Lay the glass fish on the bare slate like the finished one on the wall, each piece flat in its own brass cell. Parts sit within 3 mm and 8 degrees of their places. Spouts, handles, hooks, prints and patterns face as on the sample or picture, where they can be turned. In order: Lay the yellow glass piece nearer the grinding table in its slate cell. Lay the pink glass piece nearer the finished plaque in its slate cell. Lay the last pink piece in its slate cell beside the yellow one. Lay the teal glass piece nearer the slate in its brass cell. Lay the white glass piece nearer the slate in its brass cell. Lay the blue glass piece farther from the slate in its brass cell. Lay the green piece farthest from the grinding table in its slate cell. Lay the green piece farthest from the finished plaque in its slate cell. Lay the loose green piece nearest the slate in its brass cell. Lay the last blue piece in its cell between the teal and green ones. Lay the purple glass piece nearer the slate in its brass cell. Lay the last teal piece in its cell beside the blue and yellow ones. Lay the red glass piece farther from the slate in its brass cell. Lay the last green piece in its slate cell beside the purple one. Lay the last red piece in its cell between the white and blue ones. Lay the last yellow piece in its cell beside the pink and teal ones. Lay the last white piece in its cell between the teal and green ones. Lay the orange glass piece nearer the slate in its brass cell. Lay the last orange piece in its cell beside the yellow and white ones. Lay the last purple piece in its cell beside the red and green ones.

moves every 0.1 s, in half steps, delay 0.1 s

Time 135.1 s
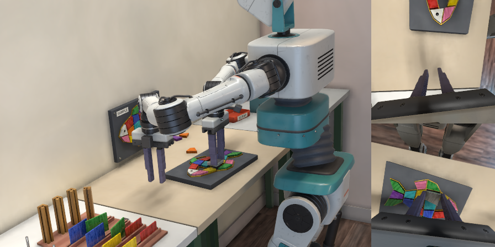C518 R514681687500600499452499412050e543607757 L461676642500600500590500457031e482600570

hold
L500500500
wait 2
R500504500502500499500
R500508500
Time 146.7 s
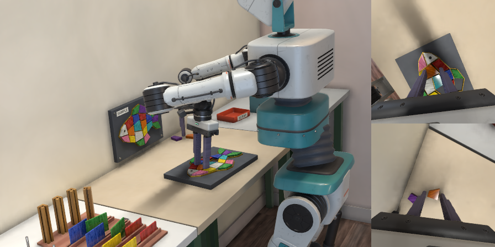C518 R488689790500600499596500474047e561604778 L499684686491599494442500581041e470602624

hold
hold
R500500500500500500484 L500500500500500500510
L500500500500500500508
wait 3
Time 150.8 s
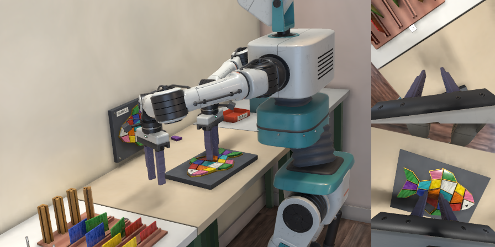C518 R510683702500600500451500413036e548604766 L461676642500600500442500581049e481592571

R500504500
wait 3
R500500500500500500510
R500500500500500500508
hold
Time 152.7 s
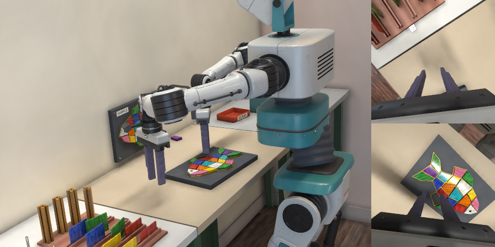C518 R502680722502600501517500402044e553599772 L461676642500600500442500581049e481592571

R462500590501406497500
R462500590501406497500
R462500590503406498500
R462500590504406500500
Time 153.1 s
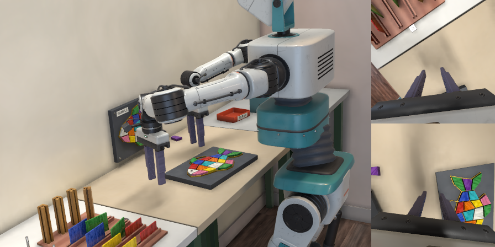C518 R493680741503600504577500436044e555597775 L461676642500600500442500581049e481592571

R462498590504406500500
R462500590504406500500
R462500590504406500500
R462500590504406500500
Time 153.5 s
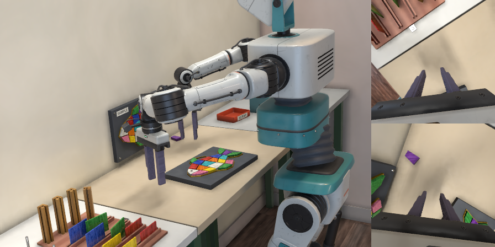C518 R485680761500600507600500500044e556596776 L461676642500600500442500581049e481592571

R462500590505406501500
R464500584504412502500
R467500578504418502500
R473500565504430502500
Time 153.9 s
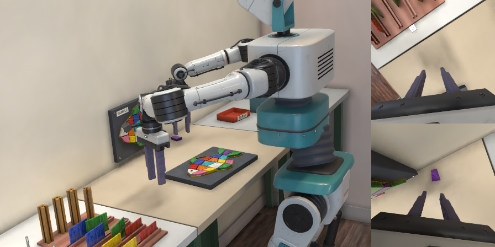C518 R478680777495600507584500554044e556597775 L461676642500600500442500581049e481592571

R478504550504446502500
R484510535503462501500
R490516522503476501500
R494518510501488502500
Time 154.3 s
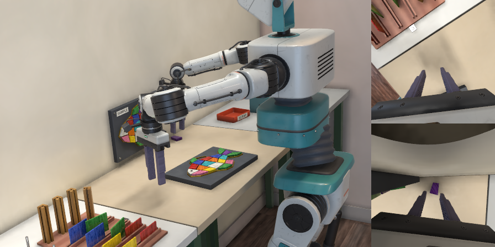C518 R475682785492599506564500577044e553599773 L461676642500600500442500581049e481592571

R498518504
R498516501500498500500
R500512500
R500506500
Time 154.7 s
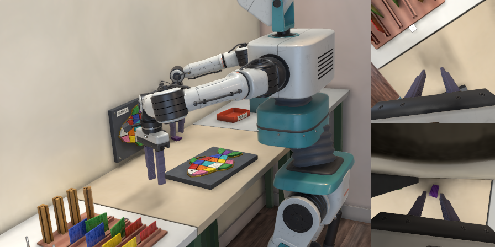C518 R475685785492599506562500579044e553601772 L461676642500600500442500581049e481592571

R500504500
R500502500
hold
hold
R500506500
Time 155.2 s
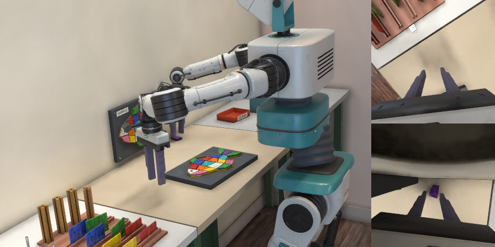C518 R475686786492599506562500578044e553601772 L461676642500600500442500581049e481592571

R500512500
R500516500
R500514500
R500510500
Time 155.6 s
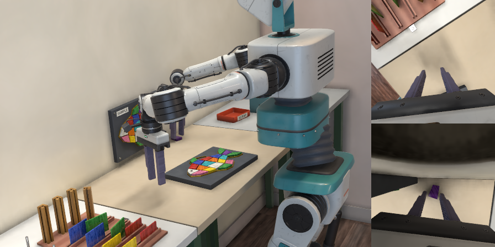C518 R475689786492599506562500578044e552603771 L461676642500600500442500581049e481592571

R501506502
hold
hold
hold
R500500500502500499482
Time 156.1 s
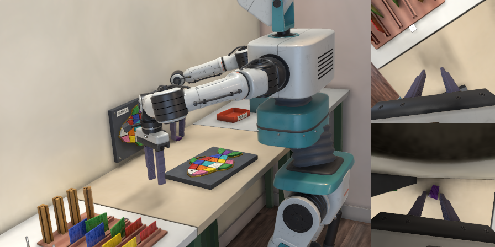C518 R475689786492599506562500578044e552603771 L461676642500600500442500581049e481592571

hold
hold
hold
hold
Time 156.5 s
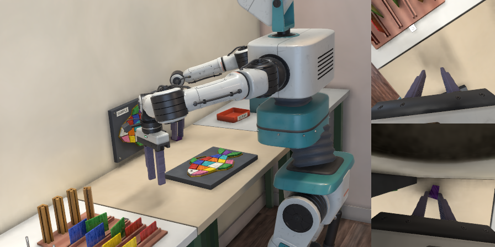C518 R475689786492599507562499578031e552603770 L461676642500600500442500581049e481592571

hold
R499498498500500500494
R499486498
R500470496500504500500
R506458483500516500500
R513454460498528501500
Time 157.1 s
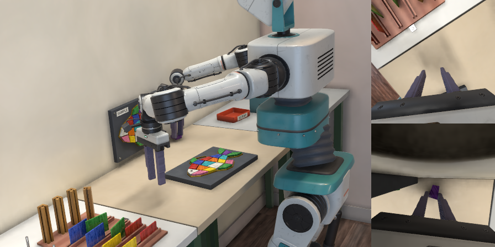C518 R475684784492599507566499575031e553600772 L461676642500600500442500581049e481592571

R520464432500546500500
R527478408499564498500
R529492392499576498500
R533498383497582499500e487490489
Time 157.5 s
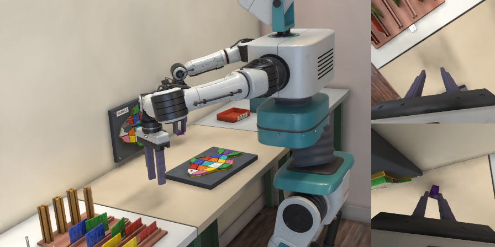C518 R480678766496599510592499540031e555596775 L461676642500600500442500581049e481592571

R535500377498588501500e480494482
R535500375500590500500e472496472
R537502374499590498500e468506465
R536500376497590499500e466510462
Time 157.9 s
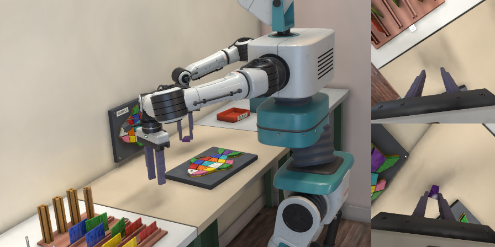C518 R488678739503599511597500476031e549595769 L461676642500600500442500581049e481592571

R534500385497584499500
R530500397497576499500
R523502417500560500500
R516504437500546500500
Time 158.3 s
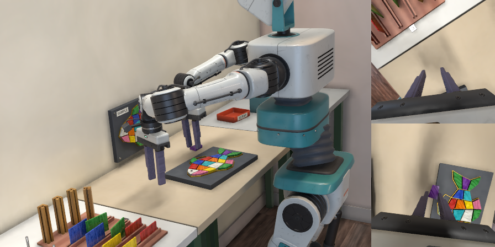C518 R495679716508599508570500428031e544597762 L461676642500600500442500581049e481592571

R511506459500530500500
R507506477498518501500
R503508489
R500508496500504500500
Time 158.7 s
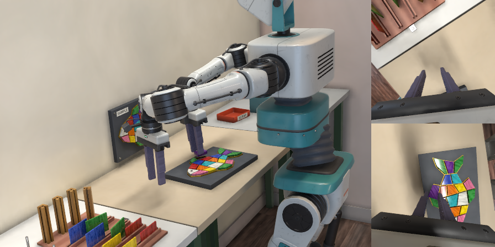C518 R496680710509599506558500418031e542599759 L461676642500600500442500581049e481592571

R501506497
R500504500
hold
hold
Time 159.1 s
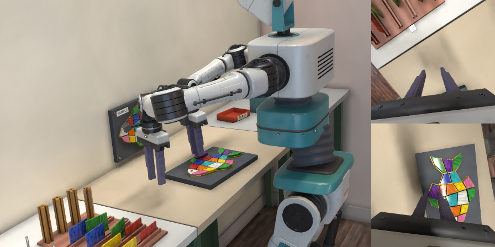C518 R496681710509599506557500418031e542600759 L461676642500600500442500581049e481592571

hold
R500504500
R501510502
R501512502
R498510501
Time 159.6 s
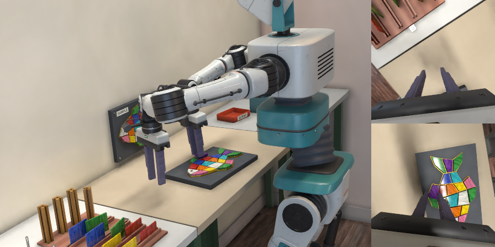C518 R496683710509599506557500418031e542600759 L461676642500600500442500581049e481592571

R500506500
R500504500
R500502500
hold
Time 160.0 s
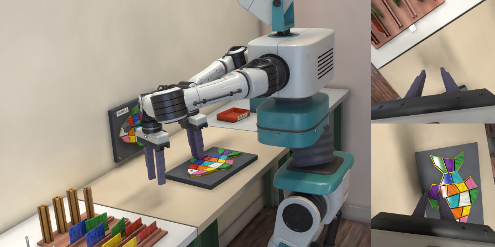C518 R496684710509599506557500418031e542601758 L461676642500600500442500581049e481592571

hold
R500500500500500500510
R500500500500500500508
hold
hold
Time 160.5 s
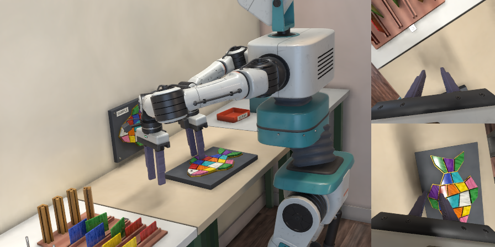C518 R496684710509599506557500418039e542601758 L461676642500600500442500581049e481592571

R500496500
R501492502
R507484508498504501500
R515476521498510501500
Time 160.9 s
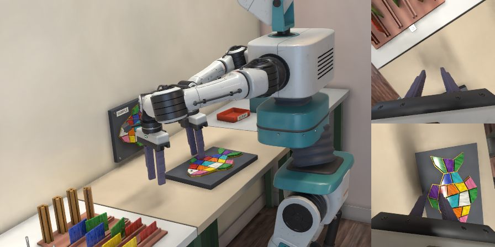C518 R497681711509599505555500416039e543600760 L461676642500600500442500581049e481592571

R527474542499518503500
R540474560499526503500
R552474576498534504500
R558474587498540504500
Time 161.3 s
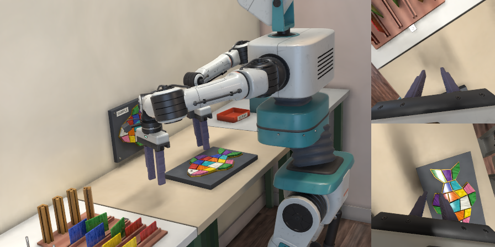C518 R507675725506600502536500407039e554597773 L461676642500600500442500581049e481592571

R562474593498542504500
R565474594499542503500
R565474594499542503500
R562474593499540503500
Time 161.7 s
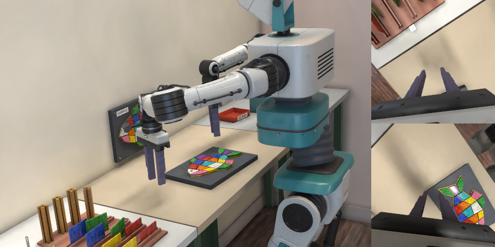C518 R519670743503600500508499400039e576593788 L461676642500600500442500581049e481592571

R560476590501540502500
R555480581501536502500e596484525
R547482568501530502500e578484514
R536486553501524502500
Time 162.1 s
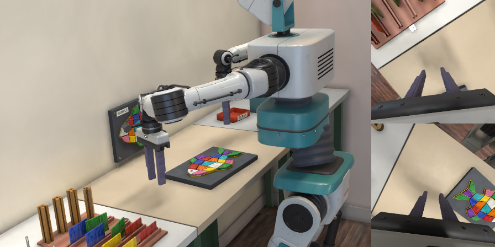C518 R531665762500600499479499402039e598590794 L461676642500600500442500581049e481592571

R524490537501516502500
R514494524503510501500
R507496512502506499500
R503498505
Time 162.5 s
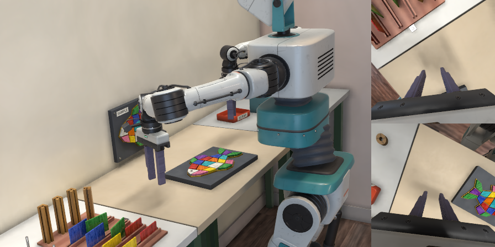C518 R534664767500600500472500404039e604590795 L461676642500600500442500581049e481592571

R501500502
hold
hold
hold
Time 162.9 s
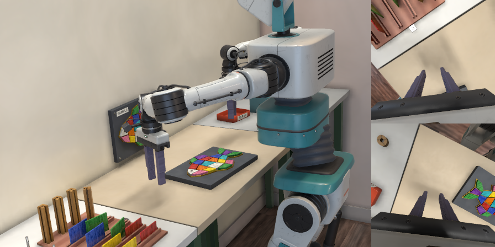C518 R534664767500600500472500404039e604590795 L461676642500600500442500581049e481592571

hold
hold
hold
hold
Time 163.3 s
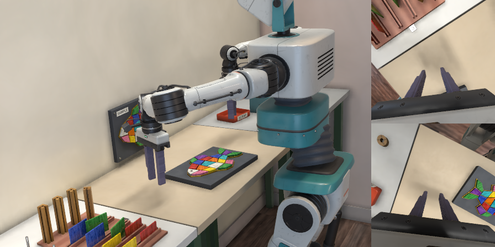C518 R534664767500600500472500404039e604590795 L461676642500600500442500581049e481592571

done
